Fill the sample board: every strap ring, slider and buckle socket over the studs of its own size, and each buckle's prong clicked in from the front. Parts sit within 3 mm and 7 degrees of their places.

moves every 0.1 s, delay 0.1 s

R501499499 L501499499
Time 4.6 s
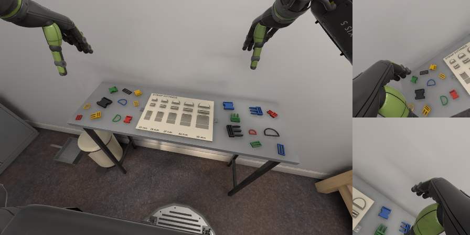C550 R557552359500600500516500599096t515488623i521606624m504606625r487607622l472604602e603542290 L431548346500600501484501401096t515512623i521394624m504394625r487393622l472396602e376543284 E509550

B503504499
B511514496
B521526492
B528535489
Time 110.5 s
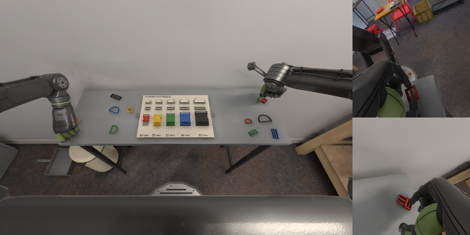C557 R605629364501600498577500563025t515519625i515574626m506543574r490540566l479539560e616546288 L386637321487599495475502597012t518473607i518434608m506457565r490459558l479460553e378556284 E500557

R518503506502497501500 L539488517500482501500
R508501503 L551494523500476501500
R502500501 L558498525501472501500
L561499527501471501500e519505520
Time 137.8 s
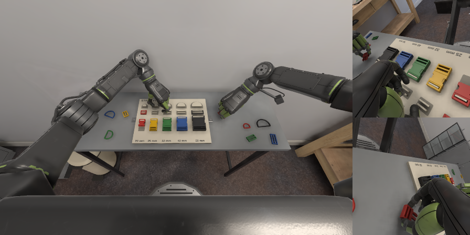C557 R554632341486598517423500436011t515528624i515565625m507544571r490540562l479540556e611558292 L476632346492599487419501558025t516481607i516426608m506457574r490460566l479461560e426586306 E500557

R459488489500508500500m500500497r500500497l500500498 L429503498505525493500t500498499i500503499m500500499e463480496
R446494485500511500500m500500497l500500498 L436508499504522494500t500501500i500499500m500500501l500500501e472483496
R439497483500513500500m500500497l500501498 L447512499503518495500t500501500i500499500r500500501l500500501e482489496
R436498482500514500500t501511498i501489497m500500497r499501498l500501498 L463510499502512497500e489491499
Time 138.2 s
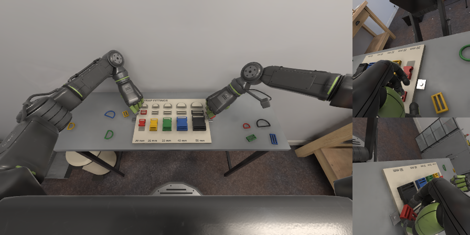C557 R532628336490598519414501449012t515528625i515566626m507544566r491540559l479540553e608554296 L445636347500600497447503585022t517480606i517428607m506457574r490460566l479461560e409579303 E500557

R436499482500514500500t501513497i502487496m500500497e471491525 L478506500501507498500
R435499482500514501500t501515496i502485495m500501498e464485528 L491502499500504499500
R436499483500514501500t501517495i502484495m500501498r500501499
R441498484501513501500t502519495i503483495 L500499499
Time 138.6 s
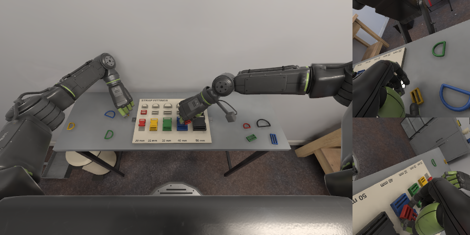C557 R504628329494598520405500469012t515528625i515565625m507545563r490541557l478541552e593548307 L439638347502600497453503588023t517480606i517427607m506457575r490460566l479461560e407578303 E500557

R446499485501512500500t502520494i503482494r500502499
R448500485500511500500e450493518
R447502485500511501500t502519494l500501499e463526513
R449504486501511501500e466538508 Le502501502
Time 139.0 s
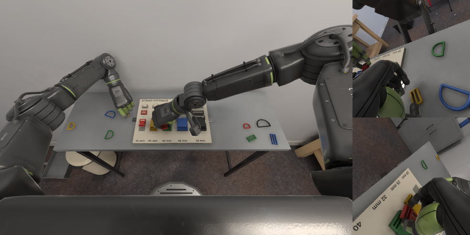C557 R480628323497598520401500485012t515528625i515565625m507545563r490543556l478542551e573547316 L439638347502600497453503588023t517480606i517427607m506457575r490460566l479461560e408578303 E500557

R453506488501511501500
R458507489501510501500
R470508492500507500500
R483505495500505500500
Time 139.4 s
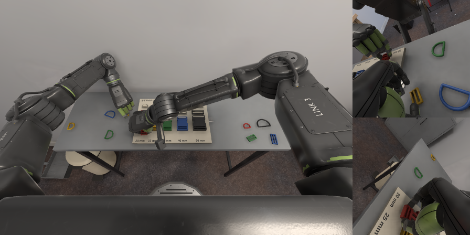C557 R463631319499598521400500497012t515528625i515565625m507545563r490543556l478542551e561557317 L439638347501600497453503588023t517480606i517427607m506457575r490460566l479461560e408578303 E500557

R493502498t501516496i502484496
Rt501511497i501489497
Rt501509498i501491498
Rm500500501l500499501
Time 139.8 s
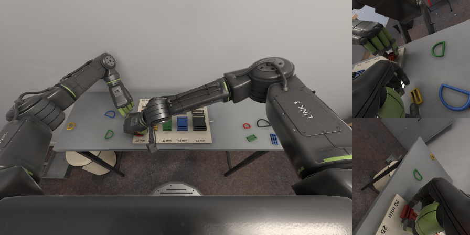C557 R460632318500598521400500501012t515528625i515566626m507545563r490543556l478542551e556560317 L440638347501600497453503588023t517480606i517427607m506457575r490460566l479461560e408578303 E500557

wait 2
R502499499 L502499499
R503499499
L502498499
hold
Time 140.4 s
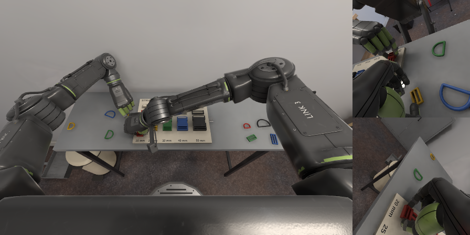C557 R461632318500598521400500501013t515528625i515566626m507545563r490543556l478541551e557560317 L440638347501600497453503588023t517480606i517427607m506457575r490460566l479461560e408578303 E500557

hold
L501499499
R501500501502500500500
R500502502503500500500
R500503502502500500500
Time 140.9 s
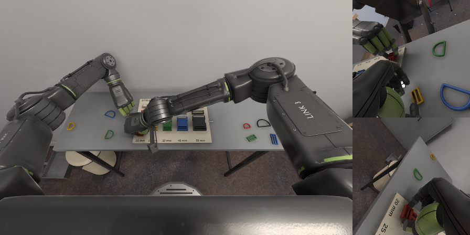C557 R461633319500597523400500501013t515528625i515566626m507545563r490543556l478541551e556561317 L440638347501600497453503588023t517480606i517427607m506457575r490460566l479461560e408578303 E500557

R500503502502500500500
R501503503
R501502505
R501500508
